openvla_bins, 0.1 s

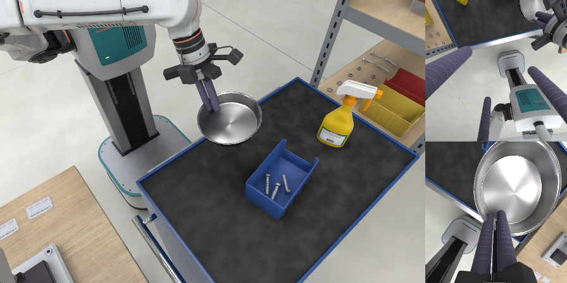R 2 -89 705, 30 71 64, 52 43 -73, 10. L 84 -358 634, 1 60 80, -77 51 -38, 116. Camera 706, -1 -60 -80

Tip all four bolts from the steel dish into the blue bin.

done
